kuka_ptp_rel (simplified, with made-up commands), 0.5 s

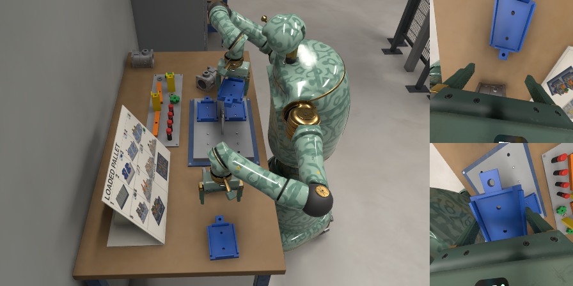R joints 133 8 -78 108 -98 118 -11, 333 26 249, 1 -1 -100, 97 -25 1, 94. L joints 107 92 -82 121 139 -123 -12, 387 434 111, 1 -1 -100, 100 8 1, 110. Torso joints 214. Base. Camera 420 1139 1104, -1 -70 -72, -100 2 0

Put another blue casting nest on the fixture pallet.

R: PTP_REL {A1 -8.97, A2 -9.31, A3 -6.44, A4 3.39, A5 -5.91, A6 -11.05, A7 1.62}
R: GRIP(83.6)
L: PTP_REL {A1 -2.70, A2 5.35, A3 -1.15, A4 -9.54, A5 -5.27, A6 4.47, A7 -17.28}
